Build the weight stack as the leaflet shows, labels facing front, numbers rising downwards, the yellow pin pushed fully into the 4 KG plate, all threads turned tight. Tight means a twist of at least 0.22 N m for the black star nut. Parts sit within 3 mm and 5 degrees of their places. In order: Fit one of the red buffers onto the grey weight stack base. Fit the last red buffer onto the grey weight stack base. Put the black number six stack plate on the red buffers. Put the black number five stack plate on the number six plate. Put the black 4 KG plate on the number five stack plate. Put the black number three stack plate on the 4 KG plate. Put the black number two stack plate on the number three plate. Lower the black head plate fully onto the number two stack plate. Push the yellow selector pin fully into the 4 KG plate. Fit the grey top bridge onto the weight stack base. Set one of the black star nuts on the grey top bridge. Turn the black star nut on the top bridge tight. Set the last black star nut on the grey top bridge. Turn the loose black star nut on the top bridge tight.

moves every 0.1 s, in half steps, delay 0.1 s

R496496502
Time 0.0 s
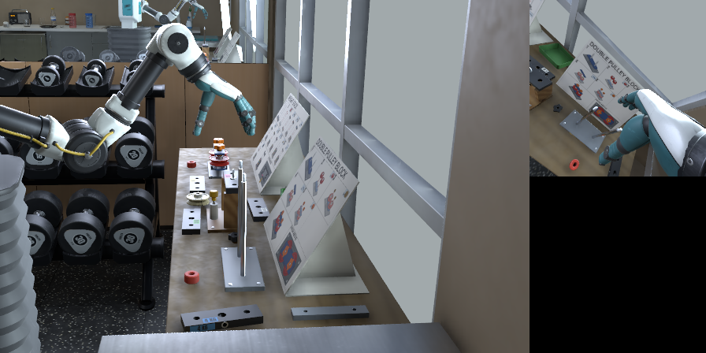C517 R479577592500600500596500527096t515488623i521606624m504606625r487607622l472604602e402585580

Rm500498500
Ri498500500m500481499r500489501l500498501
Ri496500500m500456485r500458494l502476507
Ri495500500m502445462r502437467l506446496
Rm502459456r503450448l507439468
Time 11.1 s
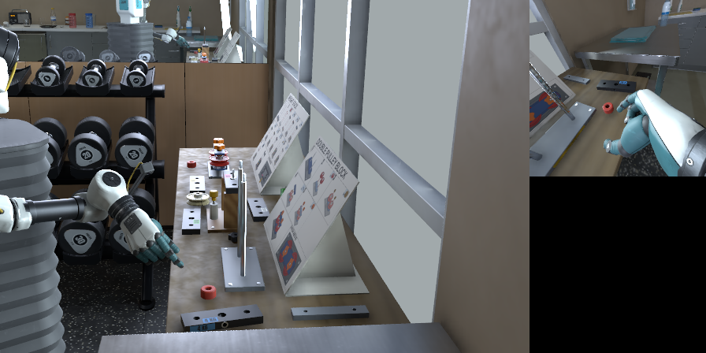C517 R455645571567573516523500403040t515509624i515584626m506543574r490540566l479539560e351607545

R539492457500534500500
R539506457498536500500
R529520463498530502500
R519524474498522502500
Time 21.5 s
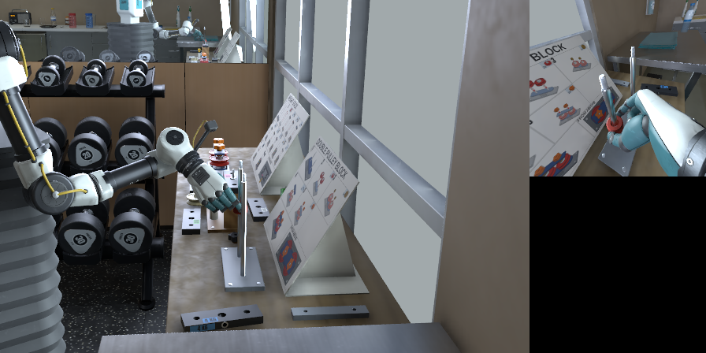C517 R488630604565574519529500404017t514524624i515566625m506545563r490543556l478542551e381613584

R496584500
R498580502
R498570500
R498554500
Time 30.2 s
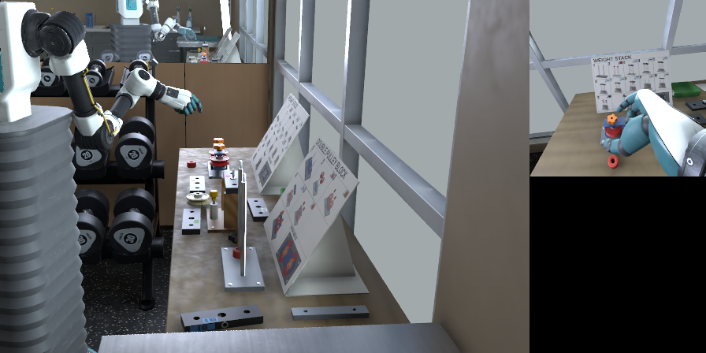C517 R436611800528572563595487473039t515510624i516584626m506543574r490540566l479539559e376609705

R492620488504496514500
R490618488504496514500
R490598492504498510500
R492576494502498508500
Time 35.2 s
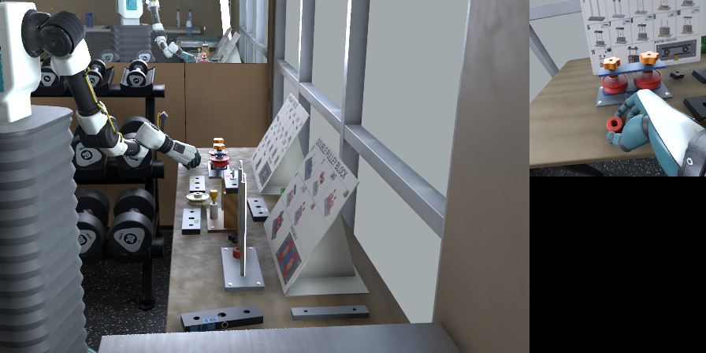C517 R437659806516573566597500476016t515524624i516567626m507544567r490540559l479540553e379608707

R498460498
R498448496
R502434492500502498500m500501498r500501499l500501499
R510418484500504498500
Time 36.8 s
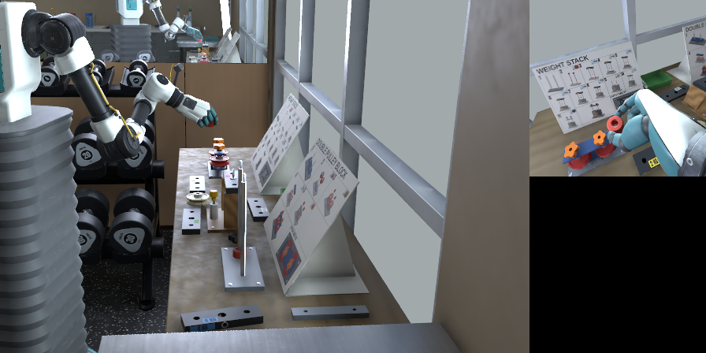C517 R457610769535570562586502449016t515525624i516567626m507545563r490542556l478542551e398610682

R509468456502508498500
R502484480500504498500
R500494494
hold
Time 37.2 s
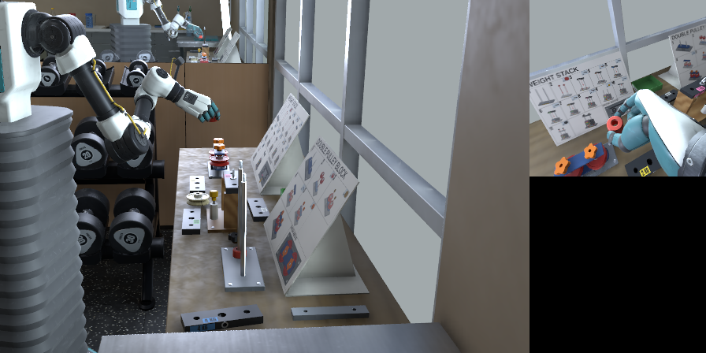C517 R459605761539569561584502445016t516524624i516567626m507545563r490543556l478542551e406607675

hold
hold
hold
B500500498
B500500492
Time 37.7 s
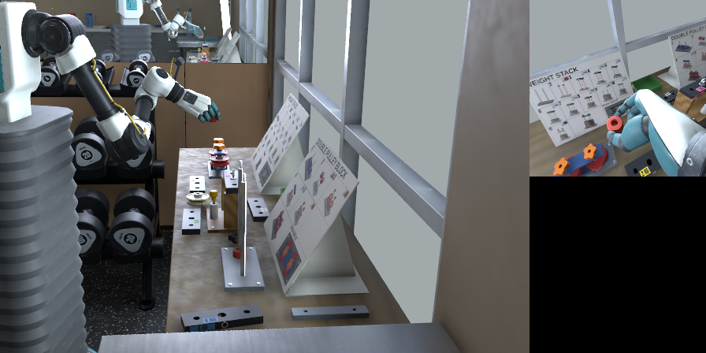C517 R460606761539569561583501445016t516524624i516567626m507545563r490543556l478542551e406607675

B500500482
B500500472
B500500462
B500500453
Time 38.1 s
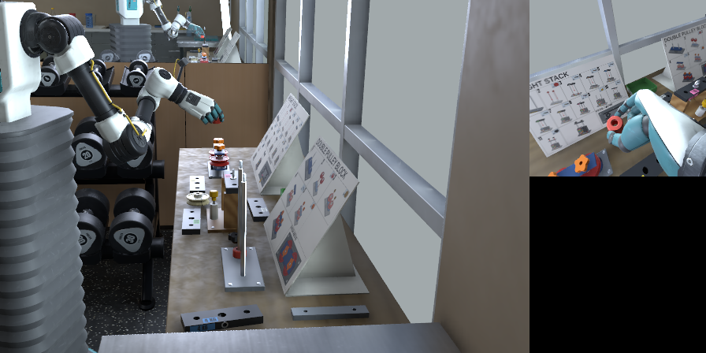C517 R464606753543569558580501440016t516524624i516567626m507545563r490543556l478542551e406607671

B500500445
B500499437
B500499431
B500500425
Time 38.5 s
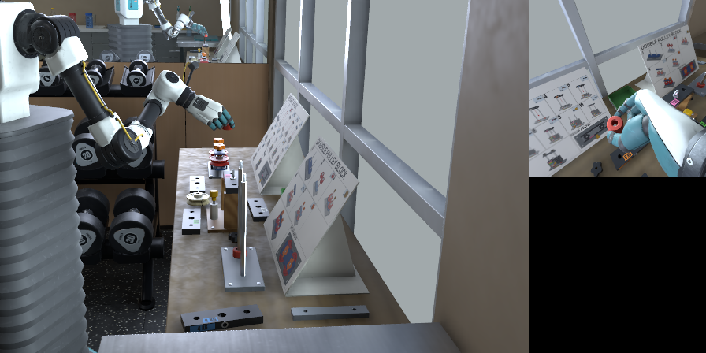C517 R475605728552569551569501428016t516524624i516567626m507545563r490543556l478542551e404607658

B499500420
R496496502 B499499417
B500499414
B500500414
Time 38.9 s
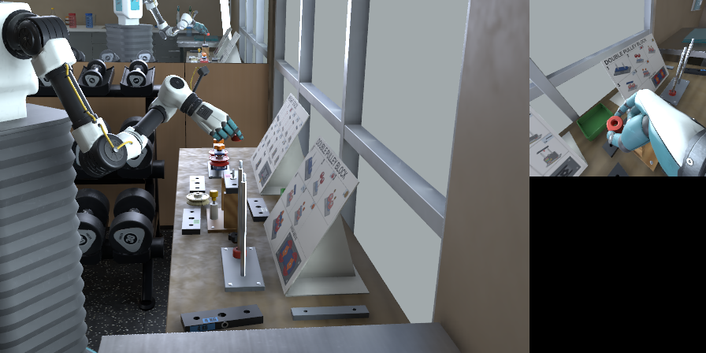C517 R483605692562569538551501414016t516524624i516567626m507545563r490543556l478542551e398607640

B500500413
B500500415
B500500418
Rt501517496 B499500422
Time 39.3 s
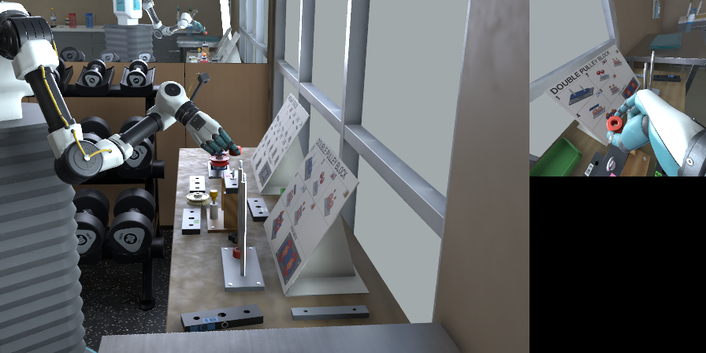C517 R482606652569569522529501404016t516524624i516567626m507545563r490543556l478542551e387607623

B499499425
B500499432
B500500439
B500500447
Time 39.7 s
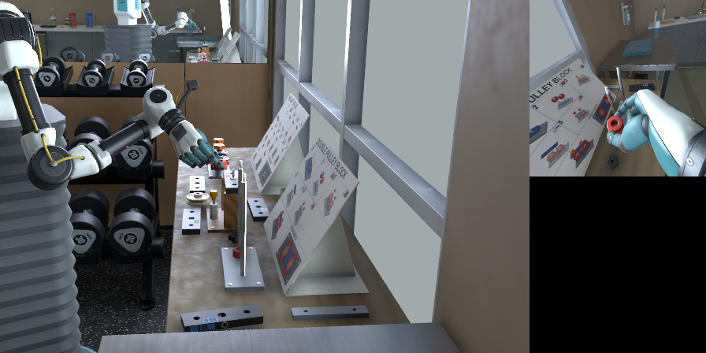C517 R474605619572569507508501400016t515524624i516567626m507545563r490543556l478542551e374607610

B500500455
B500500465
B500500474
B500500484
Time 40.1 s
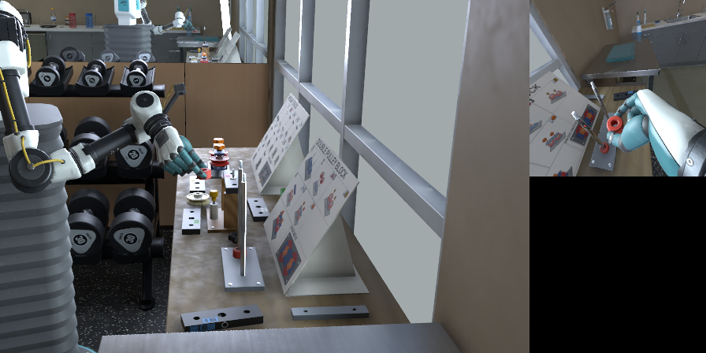C517 R466605602572569498496501400016t515524624i516567626m507545563r490543556l478542551e365607604

hold
hold
hold
hold
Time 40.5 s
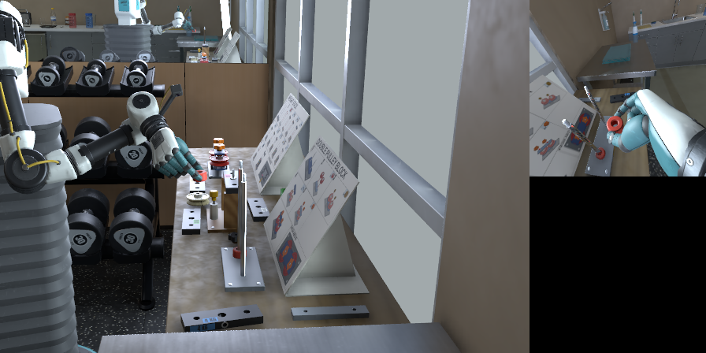C517 R464606599572569497494501400016t515524624i516567626m507545563r490543556l478542551e363607602

hold
R510486490
R522474476498500502500
R533460459498502506500
R537452449
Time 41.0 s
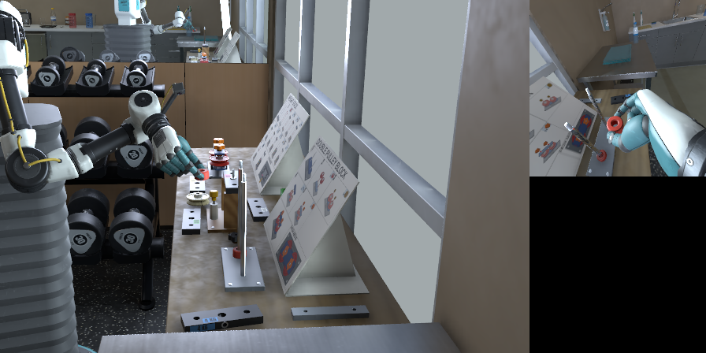C517 R466604597572569497494501400016t515524624i516567626m507545563r490543556l478542551e365605600

R539444443500502506500
R537442447500502506500
R535450457
R529462473500500502500
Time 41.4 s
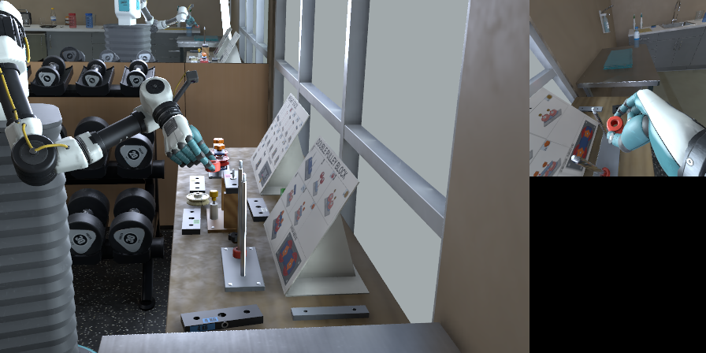C517 R474595586569572495493500400016t515524624i516567626m507545563r490543556l478542551e374595590

R516478488
R506488498
hold
hold
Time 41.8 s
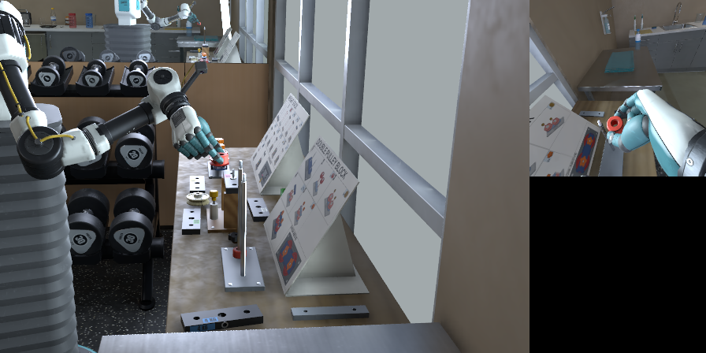C517 R478590582568573496493500400016t515524624i516567626m507545563r490543556l478542551e378591588

hold
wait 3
R522498496
R544498489
R558498485500498500500
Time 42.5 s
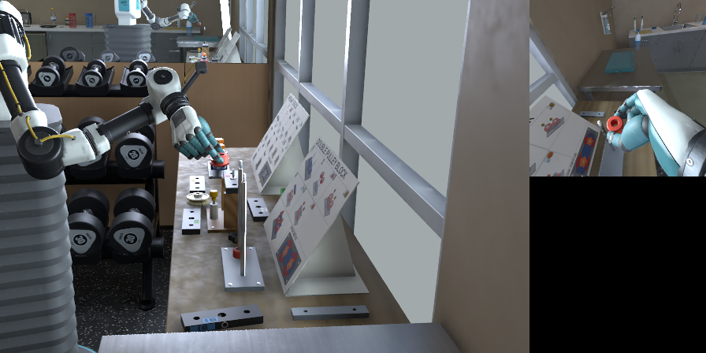C517 R479590582568573495493500400016t515524624i516567626m507545563r490543556l478542551e379591589

R554500485
R540508489
R526516493
R512522498
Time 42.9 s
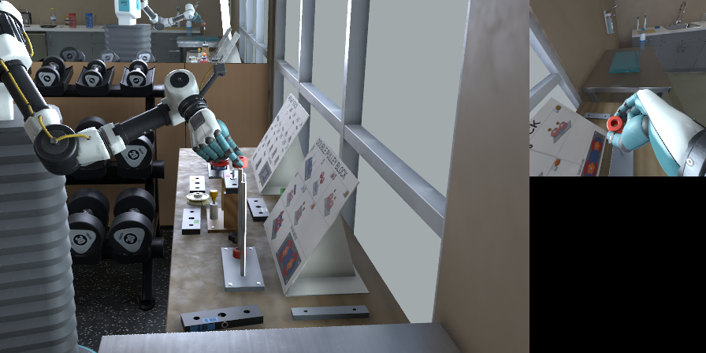C517 R489591579568573496494500400016t515524624i516567626m507545563r490543556l478542551e386591595

R502522500
R498522502
R496524500
R498524502
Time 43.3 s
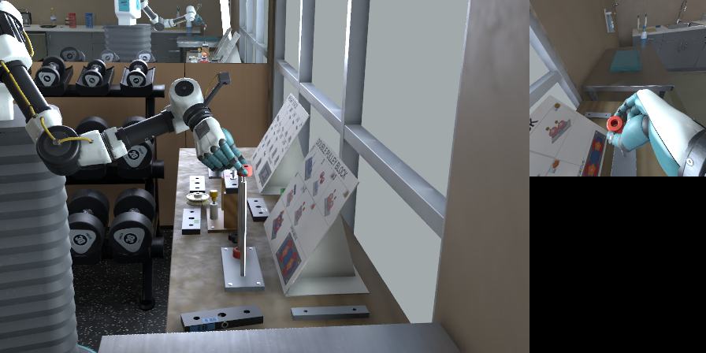C517 R491596578568573496494500400016t515524624i516567626m507545563r490543556l478542551e386592597

R498522502
R498514502
hold
hold
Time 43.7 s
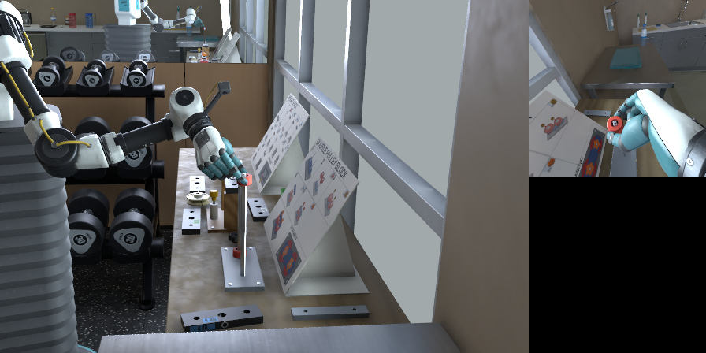C517 R491601578568573496494500400016t515524624i516567626m507545563r490543556l478542551e384594597

hold
hold
hold
R496496502
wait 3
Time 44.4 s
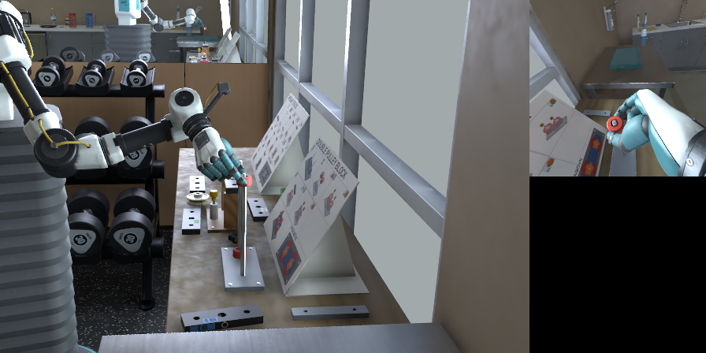C517 R491601578568573496494500400016t515524624i516567626m507545563r490543556l478542551e384594597

R498518502
R498544502
R498570502
R498576502
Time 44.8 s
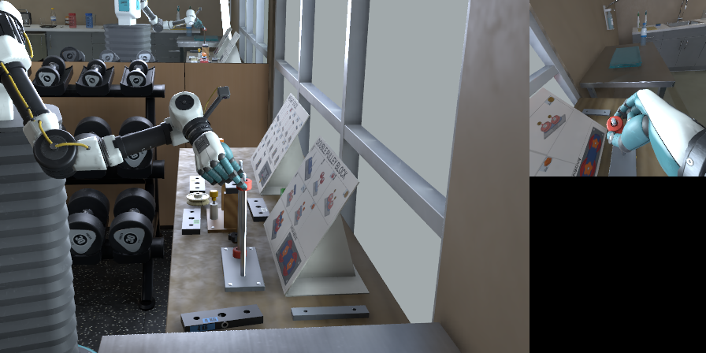C517 R491605578568573496494500400016t515524624i516566626m507545563r490543556l478542551e383595598

R498582502
R496586502
R498588502
R498588502
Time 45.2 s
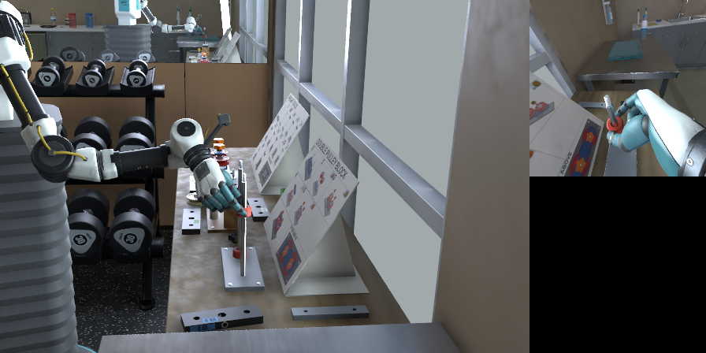C517 R491621578568573496494500400016t515524624i516566626m507545563r490543556l478542551e380599602

R498586502
R496586502
R498580502
R498572502
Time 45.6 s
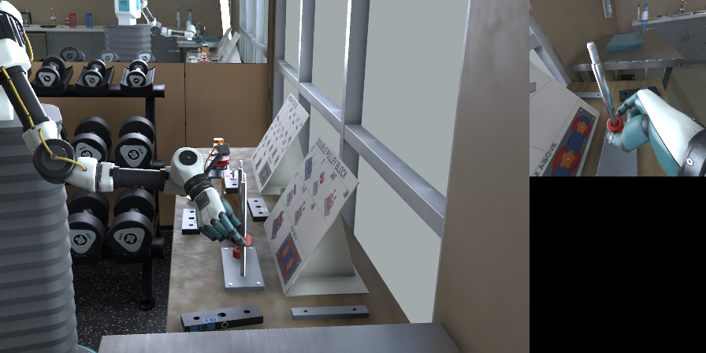C517 R491639578568573496494500400016t515524624i516566626m507545563r490543556l478542551e379602607

R498556502
R496546502
R498536500
R498532502t501513497i501486496
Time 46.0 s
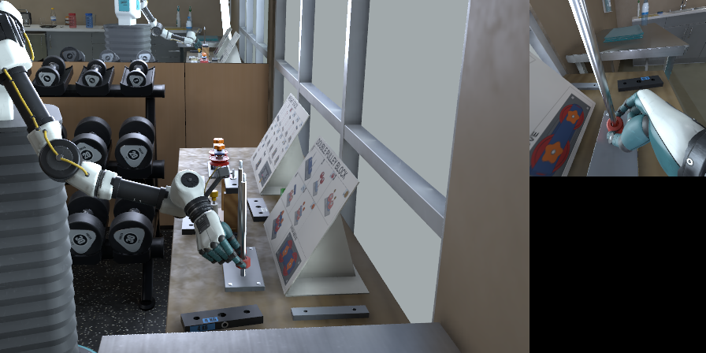C517 R491652578568573496494500400016t515524624i516566626m507545563r490543556l478542551e381603612

R498520502t500504499i500495499
Rt500499500i500501500
Rt500497500i501503500
Rt500495500i501505500
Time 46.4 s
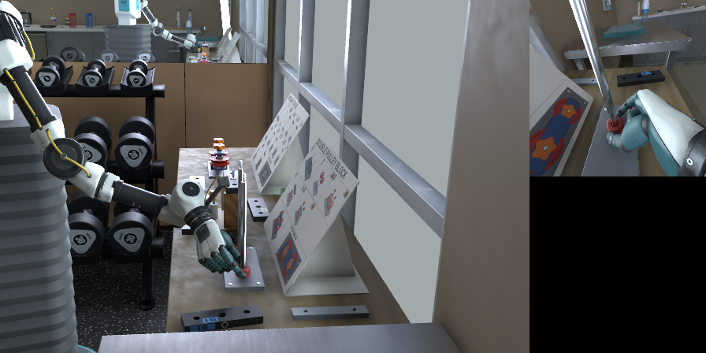C517 R491656578568573496494500400018t515523624i515567626m507545563r490543556l478542551e383602614

Rt500491500i500511500m500499505r500498503l501498502
Rt500495500i500508500m500498507r500499503l501498503
Rt500499500m500499509r500498506l501498506
Ri500500499m500500506r500500504l500499505
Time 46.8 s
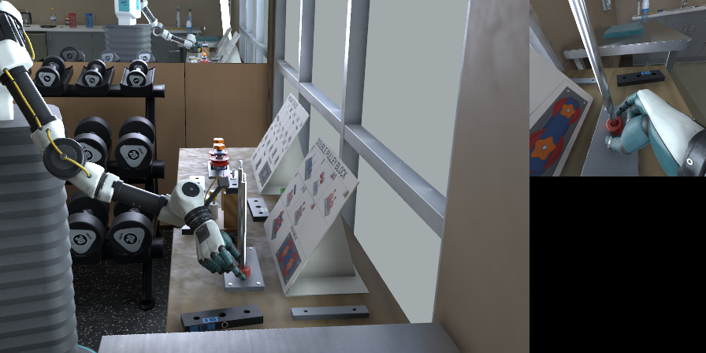C517 R491657578568573496494500400030t515515624i515577626m507543567r490542558l479540553e382602614

Rm500501504r500500502
Rr500500502l500500502
Rr500500502
Rm500500501l501500502
Rr500500502
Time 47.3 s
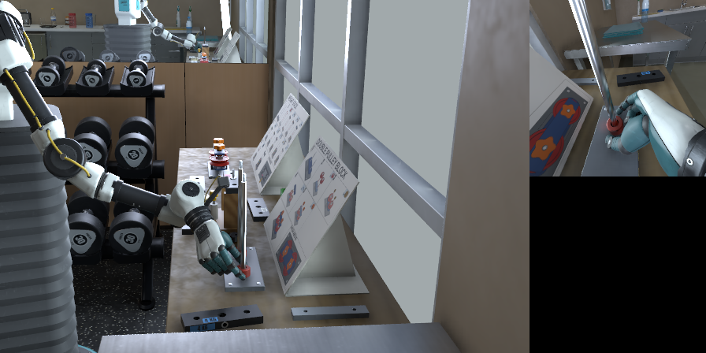C517 R491657578568573496494500400028t515517624i515577625m507544573r490541564l478539559e383602614

R494492500
R490484500r500499501
R484476502r500499501
R480472504
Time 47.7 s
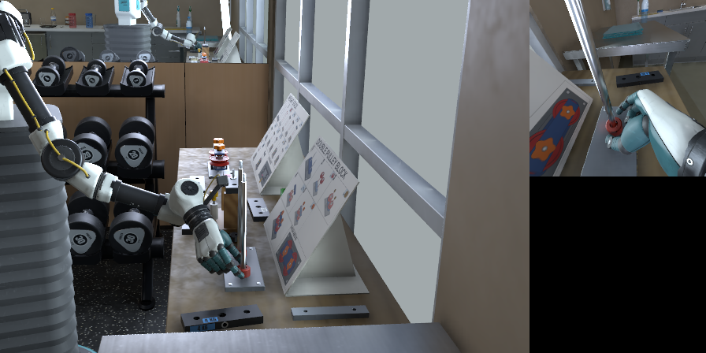C517 R490655578568573496494500400028t515517624i515577625m507544574r490541566l479539560e381603613

R474466503
R470458501
R462442507494498502500t500487500i500512500
R454424515484494504500
